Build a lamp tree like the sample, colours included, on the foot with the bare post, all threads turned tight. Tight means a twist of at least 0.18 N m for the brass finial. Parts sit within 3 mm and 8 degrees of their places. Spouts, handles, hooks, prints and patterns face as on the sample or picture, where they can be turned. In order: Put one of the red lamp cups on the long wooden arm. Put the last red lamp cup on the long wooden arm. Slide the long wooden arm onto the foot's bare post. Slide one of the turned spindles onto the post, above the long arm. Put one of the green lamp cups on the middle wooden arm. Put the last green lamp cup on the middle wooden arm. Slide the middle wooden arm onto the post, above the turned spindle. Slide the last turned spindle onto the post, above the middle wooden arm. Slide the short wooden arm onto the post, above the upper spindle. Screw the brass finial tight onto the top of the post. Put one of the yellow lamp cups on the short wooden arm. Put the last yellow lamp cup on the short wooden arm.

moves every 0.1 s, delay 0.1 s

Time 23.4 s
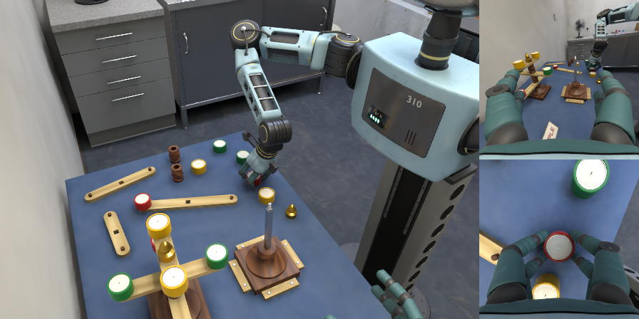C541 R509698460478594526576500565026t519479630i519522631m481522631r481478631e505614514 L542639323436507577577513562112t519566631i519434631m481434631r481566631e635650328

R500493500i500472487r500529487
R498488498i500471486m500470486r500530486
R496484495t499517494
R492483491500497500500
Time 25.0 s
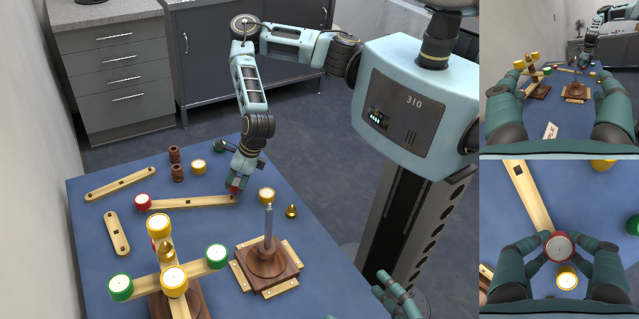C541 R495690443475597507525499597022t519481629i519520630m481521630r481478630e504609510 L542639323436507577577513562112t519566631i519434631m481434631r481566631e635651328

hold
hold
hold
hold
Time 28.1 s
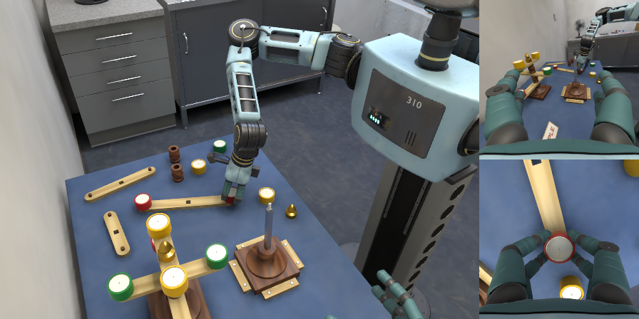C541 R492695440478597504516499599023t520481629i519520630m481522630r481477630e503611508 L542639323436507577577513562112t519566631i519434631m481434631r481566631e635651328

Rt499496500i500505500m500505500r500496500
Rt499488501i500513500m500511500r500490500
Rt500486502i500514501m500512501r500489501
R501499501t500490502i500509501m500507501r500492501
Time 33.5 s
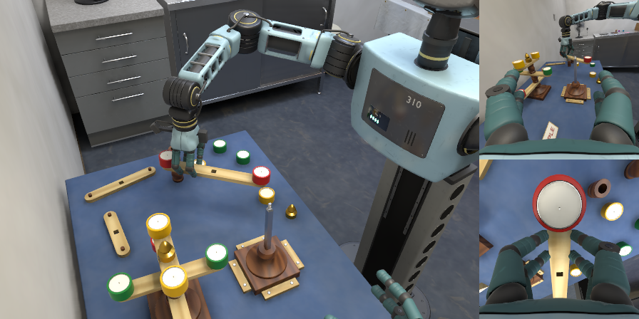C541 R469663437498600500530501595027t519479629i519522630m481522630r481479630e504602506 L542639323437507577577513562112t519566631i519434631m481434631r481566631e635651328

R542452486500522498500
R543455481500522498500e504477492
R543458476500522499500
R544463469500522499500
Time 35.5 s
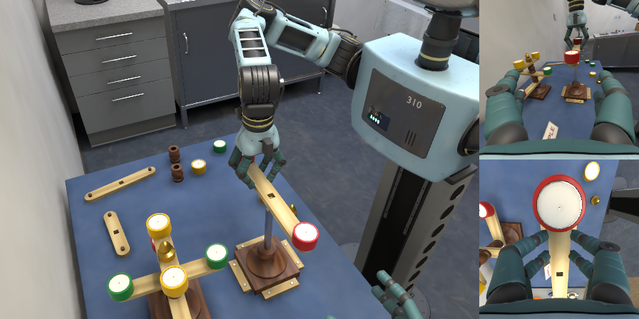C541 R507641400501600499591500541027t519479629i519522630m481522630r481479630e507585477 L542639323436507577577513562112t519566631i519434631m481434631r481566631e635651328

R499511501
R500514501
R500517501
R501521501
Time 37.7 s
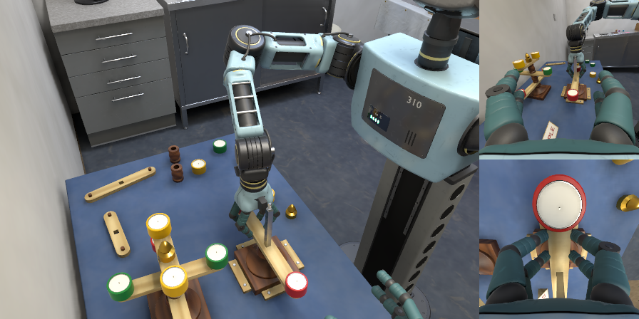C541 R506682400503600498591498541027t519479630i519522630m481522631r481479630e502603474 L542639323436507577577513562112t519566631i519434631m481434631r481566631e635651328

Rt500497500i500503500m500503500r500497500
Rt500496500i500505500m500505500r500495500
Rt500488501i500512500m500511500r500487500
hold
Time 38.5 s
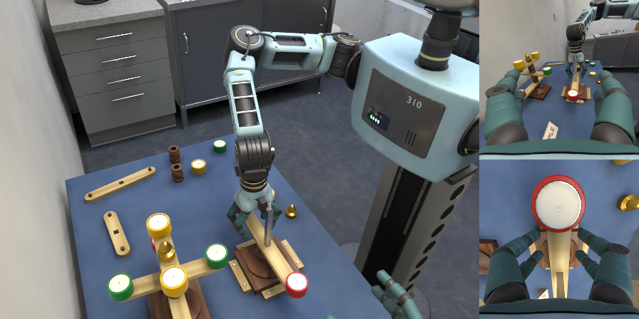C541 R506681400503600497591498541054t519465631i519535631m481535631r481465631e502602474 L542639323436507577577513562112t519566631i519434631m481434631r481566631e635651328

R499474504500499501500e502487504
R497466507501496503500
R494461510502491505500
R491460516502486507500
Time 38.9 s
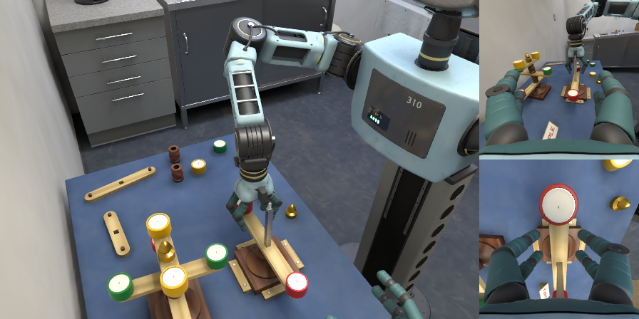C541 R506671401501600498590500543054t519465631i519535631m481535631r481465631e503596477 L542639323436507577577513562112t519566631i519434631m481434631r481566631e635651328

R487463521503482509500
R484469527503479510500
R481476531504478511500
R478484535504479511500
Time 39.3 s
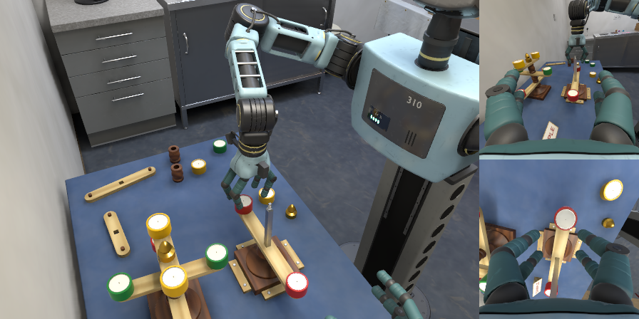C541 R501659408490600500578508562054t519465631i519535631m481535631r481465631e504591486 L542639323436507577577513562112t519566631i519434631m481434631r481566631e635651328

R476491537504479511500
R476497538503479511500
R476502539503479510500e504502538
R476505538503479511500
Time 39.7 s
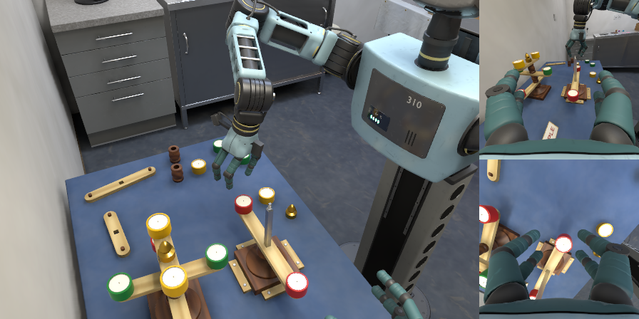C541 R492656421477597500557514581054t519465631i519535631m481535631r481465631e505591499 L542639323436507577577513562112t519566631i519434631m481434631r481566631e635651328

R476508538504479511500
R477511537504479511500
R477513537504479511500
R477515536503479511500
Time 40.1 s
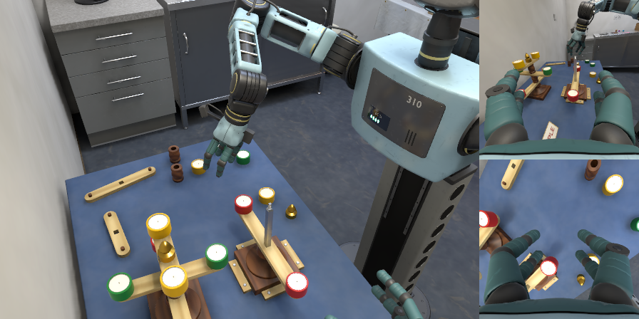C541 R483659434465594496533516593054t519465631i519535631m481535631r481465631e508595514 L542639323436507577577513562112t519566631i519434631m481434631r481566631e635651328

R478516536503479511500
R478518536503479511500
R478519536503479511500
R479520535503479511500e525535540
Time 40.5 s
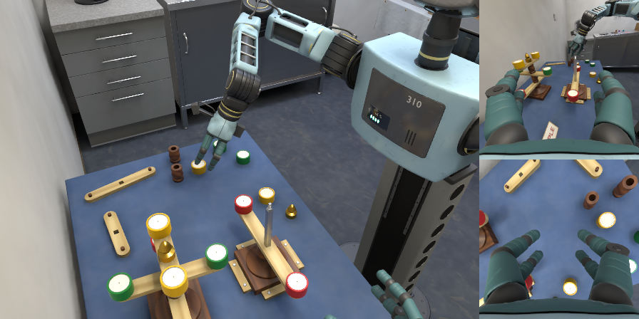C541 R475665446455589489505515599054t519465631i519535631m481535631r481465631e515604529 L542639323436507577577513562112t519566631i519434631m481434631r481566631e635651328

R479521534504479511500
R479522534504479511500
R479523534503479512500
R479524534503479512500
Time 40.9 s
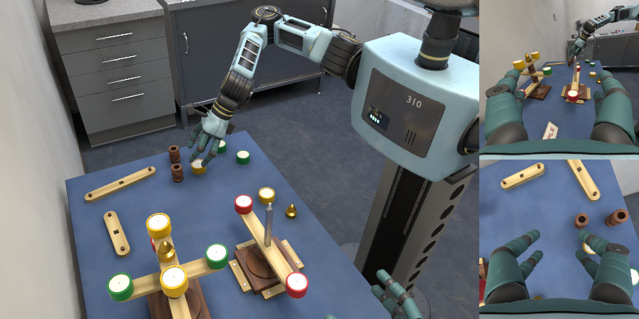C541 R467672458448583479478510597054t519465631i519535631m481535631r481465631e525614541 L542639323436507577577513562112t519566631i519434631m481434631r481566631e635651328

R481524532503480511500
R484521526503482510500
R489517519502485508500
R494510511501491505500
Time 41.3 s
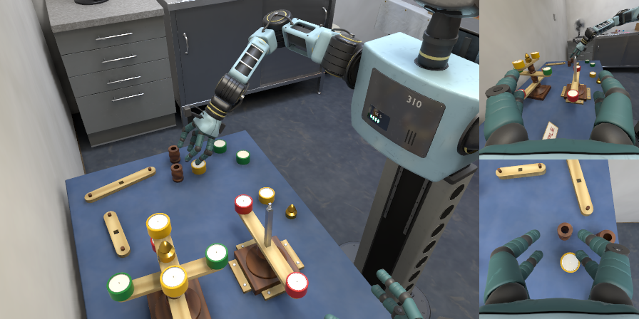C541 R460680468444577469454502589054t519465631i519535631m481535631r481465631e534619547 L542639323436507577577513562112t519566631i519434631m481434631r481566631e635651328

hold
hold
hold
hold
hold
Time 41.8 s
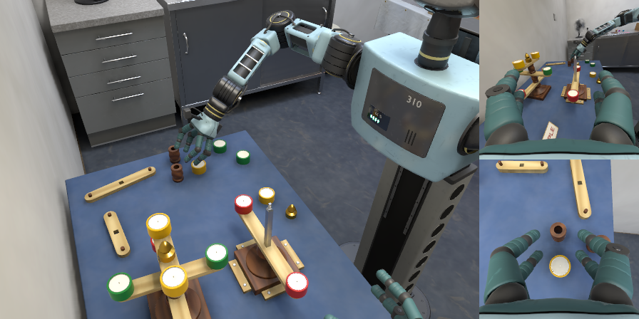C541 R459682470443575467450500586054t519465631i519535631m481535631r481465631e535619547 L542639323436507577577513562112t519566631i519434631m481434631r481566631e635651328

hold
R501499499
hold
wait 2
R498506499t500504500i500496500m500496500r500504500
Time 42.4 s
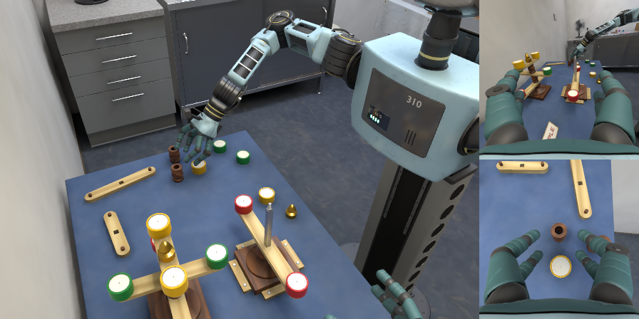C541 R459682470443575467450500586054t519465631i519535631m481535631r481465631e534619547 L542639323436507577577513562112t519566631i519434631m481434631r481566631e635651328

R496512498t500507500i500489499m500489499r500511499
R494517497t500504500i500497500m500497500r500503500
R494518496t500509499i500486498m500486498r500514498
R495518496t500499501i500503501m500503501r500498501
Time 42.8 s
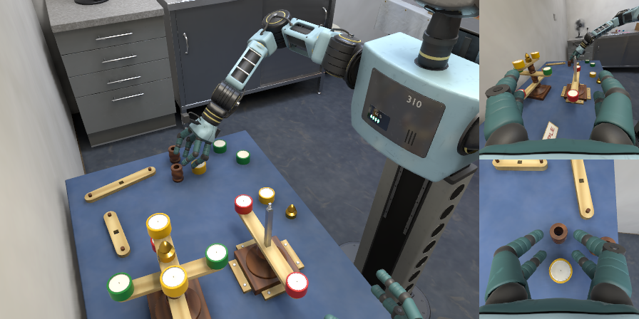C541 R457687468444575467450500586040t519471631i519528630m481528631r481472630e530618545 L542639323436507577577513562112t519566631i519434631m481434631r481566631e635651328

R495517497
R495517497t500496501
R496516497i500503500m500503500
R497513498r500498500
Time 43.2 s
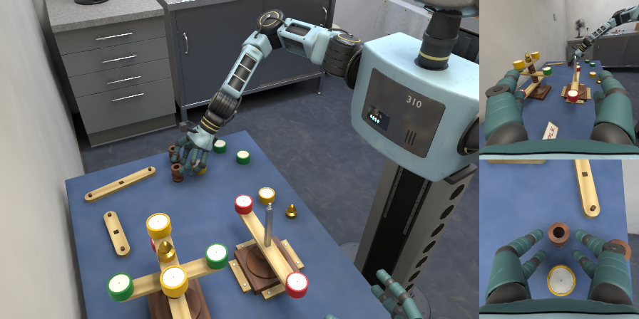C541 R455694467444575467450500586045t519469632i519531631m481531631r481470631e526617541 L542639323436507577577513562112t519566631i519434631m481434631r481566631e635651328

R498509499e494502494
Re497502497
hold
hold
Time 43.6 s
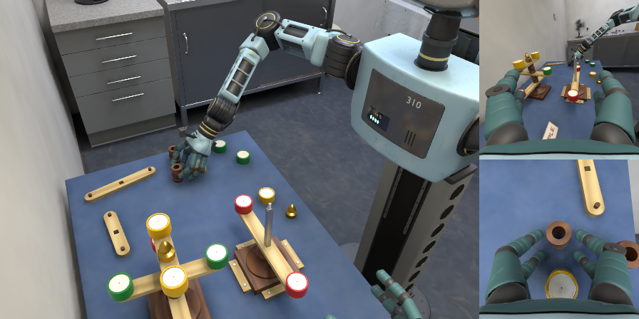C541 R454696467443575467450500586045t519469632i519531631m481531631r481469631e524618540 L542639323436507577577513562112t519566631i519434631m481434631r481566631e635651328

hold
Rt500507500i500494500m500494500r500506500
Rt500513500i500488500m500488500r500512500
Ri500488500m500488500r500512500
Rt500509497i500487496m500486496r500514496
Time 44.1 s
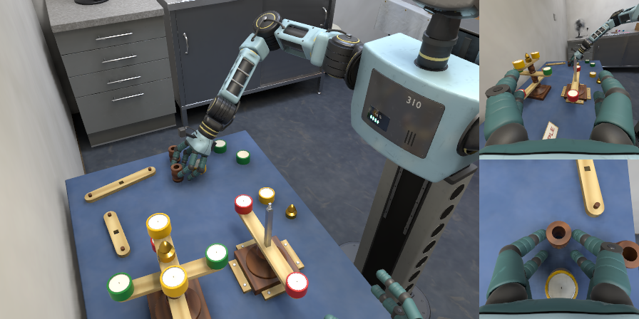C541 R455696467443575467450500586030t519478632i519524632m481522631r481478631e524618540 L542639323436507577577513562112t519566631i519434631m481434631r481566631e635651328

Rt500519491i500470487m500473487r500528487
Rt500526486i500459477m500465479r500535479
R501499500t500524489i500463481m500476486r500524486
R502495499t500524490i500462481m500483491r500517491
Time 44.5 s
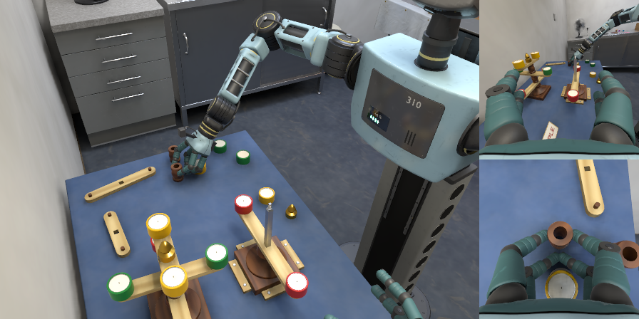C541 R455696467443575467450500586027t519480630i519523631m481505624r481495625e524618540 L542639323436507577577513562112t519566631i519434631m481434631r481566631e635651328

R504490497t500523491i500463481m500484492r500516491
R507483492t500522491i500464482m500485492
R512477486t500522492i500465483r500515492
R518471479t499521492i500466484m500487493r500514493
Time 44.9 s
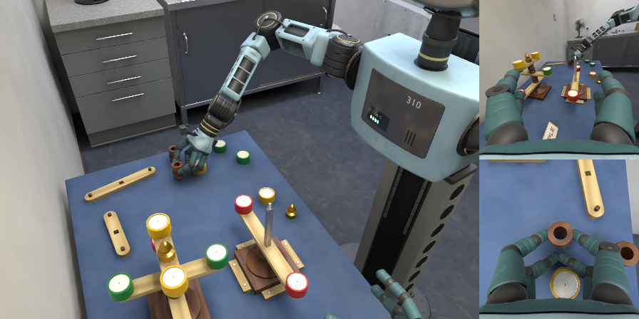C541 R457691464443575467450500586027t519480630i519523631m481505625r481494625e525617541 L542639323436507577577513562112t519566631i519434631m481434631r481566631e635651328

R523466472t499520493i500467485m500488494r500513494
R528463467t500519493i500468486m500489494r500512494
R531461463500499500500t500518494i500470487m500490495r500510495
R533462461i500471488m500491495r500509495
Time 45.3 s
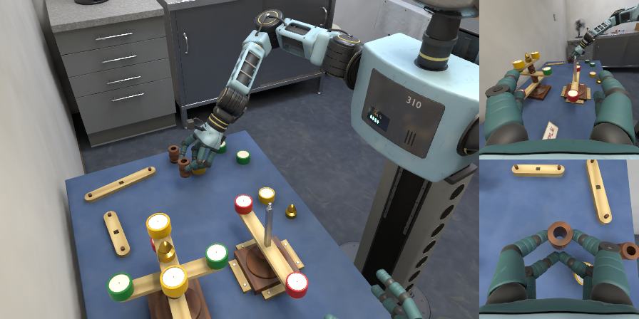C541 R465679453443575467450500586027t519479630i519523631m481506626r481494626e524616540 L542639323436507577577513562112t519566631i519434631m481434631r481566631e635651328

R533463460t500517494m500492496
R534464459i500472489r500508496
R534465459t500516495i500473489m500493497r500507496
R535466459
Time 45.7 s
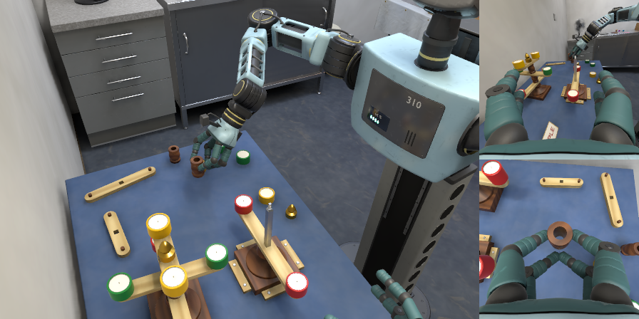C541 R477666439443575467449500586028t518479630i519523631m481506626r481494626e516612532 L542639323436507577577513562112t519566631i519434631m481434631r481566631e635651328

R535466458
R536467458i500474490m500493497
R536468458t500515495m500494497r500506497e479473449
R536469458
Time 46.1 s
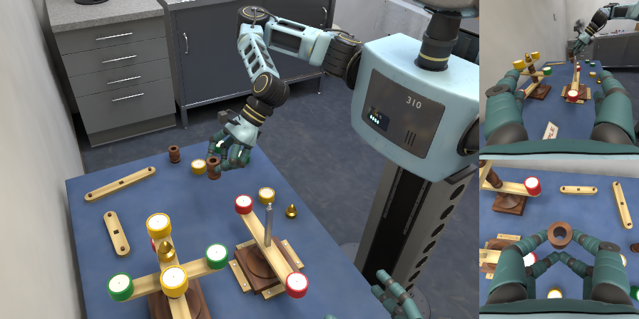C541 R489654424444576467449500586028t518479631i519523631m481506626r481494626e507604517 L542639323436507577577513562112t519566631i519434631m481434631r481566631e635651328

R536470457
R537471456i499475490m500495497r500505497
R537473456
R537474456e502478441
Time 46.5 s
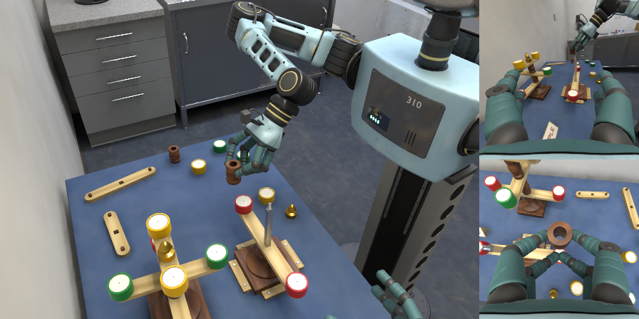C541 R501644408444576467449500586028t518479631i519523631m481506626r481494626e503595496 L542639323436507577577513562112t519566631i519434631m481434631r481566631e635651328

R537477456i499475490r500506497e508479441
R535482460
R531488465
R524493473
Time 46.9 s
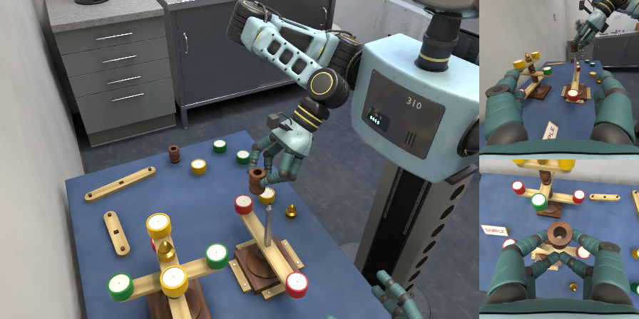C541 R513637392444576467449500586028t518479631i519523631m481506626r481494626e506588477 L542639322436507577577513562112t519566631i519434631m481434631r481566631e635651328

R516497482
R509499491
R504500497i499474490m500494497
hold
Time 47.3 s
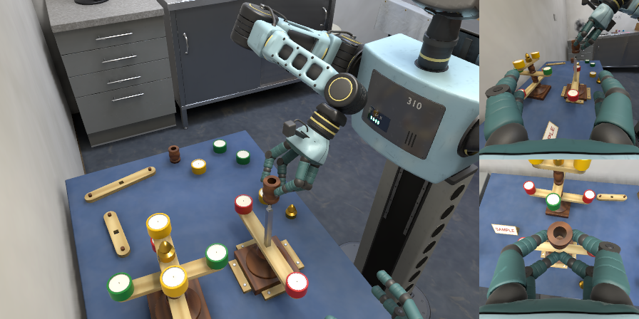C541 R518637387444576467449500586028t518479631i519523631m481506626r481494626e508588470 L542639323436507577577513562112t519566631i519434631m481434631r481566631e635651328

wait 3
Ri499474489
R500499503i499474489
Ri499474489
R500499503i499474489
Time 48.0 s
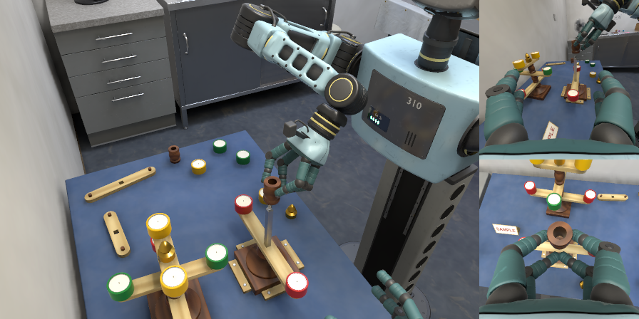C541 R518637387444576466449500586028t518479631i519523631m481506626r481494626e508588470 L542639323436507577577513562112t519566631i519434631m481434631r481566631e635651328

Ri499474489
R500500502i498474489
Ri498474489
Ri498474489
R500502500500500501500i498474489
R499506500i498474489
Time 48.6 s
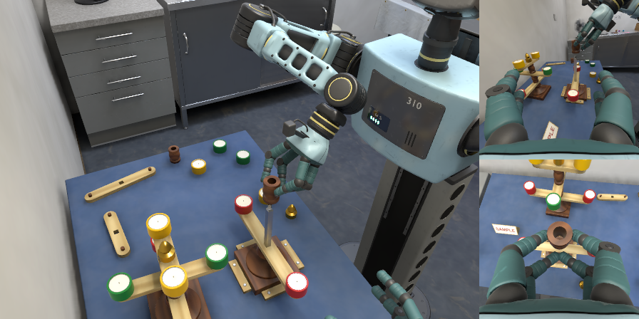C541 R517637387444576466449500586028t518479631i519523631m481506626r481494626e508588470 L542639323436507577577513562112t519566631i519434631m481434631r481566631e635651328

R499510500i498474489
R499513501500500501500i498474489
R500516501i498474489
R501519501i498474489
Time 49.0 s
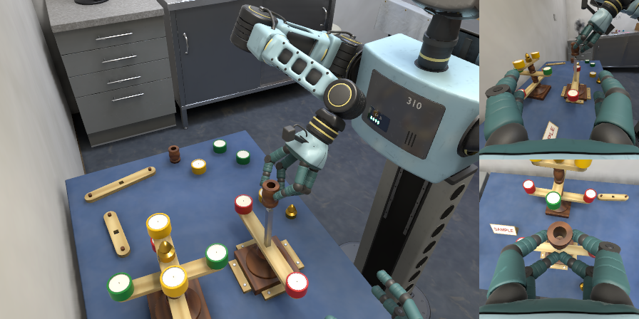C541 R517641387443575467449499586028t518479631i519523631m481506626r481494626e508589469 L542639323436507577577513562112t519566631i519434631m481434631r481566631e635651328

R501523501i498474489
R501528502i498474489
R500534502i498474489
R500539502i498474489
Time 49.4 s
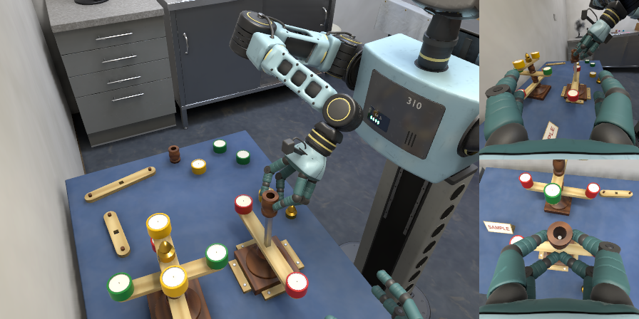C541 R517650387442575467449499586028t518479631i519523631m481506626r481494626e507593467 L542639323436507577577513562112t519566631i519434631m481434631r481566631e635651328

R500542502i498474489
R501542502i498474489
R501538502i498474489e499516491
R501533502i498474489
